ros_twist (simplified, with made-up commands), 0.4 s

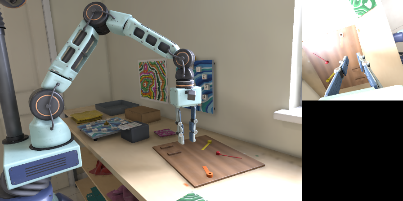R 437 -275 124, -1 0 -100, -97 24 1, 33. Base. Camera -68 -820 404, 54 82 -18, 83 -56 -7

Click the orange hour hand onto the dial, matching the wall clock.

twist: {linear: {x: 0.015, y: -0.203, z: -0.086}, angular: {x: 0.01, y: -0.01, z: 0.14}}
gripper: {position: 0.033}
cmd_vel: {linear: {x: 0.000, y: 0.000}, angular: {z: 0.000}}
